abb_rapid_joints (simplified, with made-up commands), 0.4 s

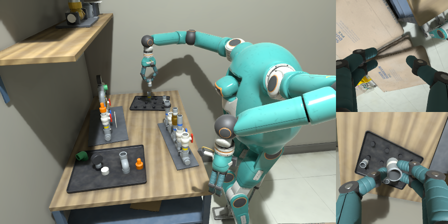R joints 80 75 -64 84 95 -91 9, 508 -384 216, 1 0 -100, 95 30 1, 14, tips 0 -14 144, 12 16 146, -12 17 146. L joints 23 111 -33 122 -80 64 -99, 304 445 143, 0 -1 -100, -59 -81 1, 48, tips 0 33 145, 12 -32 146, -12 -32 147. Torso joints 482. Base. Camera 522 987 745, -8 -87 -49, -99 10 -3
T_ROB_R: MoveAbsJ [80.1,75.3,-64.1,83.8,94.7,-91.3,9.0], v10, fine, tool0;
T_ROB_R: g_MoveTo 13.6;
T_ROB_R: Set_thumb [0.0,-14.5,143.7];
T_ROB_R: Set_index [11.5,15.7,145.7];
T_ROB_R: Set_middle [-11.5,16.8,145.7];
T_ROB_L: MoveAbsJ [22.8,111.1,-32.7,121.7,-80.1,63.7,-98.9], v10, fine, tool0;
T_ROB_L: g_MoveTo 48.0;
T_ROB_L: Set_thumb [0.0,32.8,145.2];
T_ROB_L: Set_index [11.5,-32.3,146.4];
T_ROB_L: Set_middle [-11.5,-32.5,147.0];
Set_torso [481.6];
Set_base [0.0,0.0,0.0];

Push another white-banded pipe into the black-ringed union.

T_ROB_R: MoveAbsJ [85.5,72.8,-64.2,98.0,97.7,-94.0,27.2], v300, fine, tool0;
T_ROB_R: g_MoveTo 0.6;
T_ROB_R: Set_thumb [0.0,11.5,129.7];
T_ROB_R: Set_index [11.5,-7.2,134.8];
T_ROB_R: Set_middle [-11.5,-6.7,135.2];
T_ROB_L: MoveAbsJ [22.8,111.2,-32.7,121.7,-80.1,63.6,-98.9], v10, fine, tool0;
T_ROB_L: g_MoveTo 47.9;
T_ROB_L: Set_thumb [0.0,33.0,145.2];
T_ROB_L: Set_index [11.5,-32.3,146.3];
T_ROB_L: Set_middle [-11.5,-32.4,147.0];
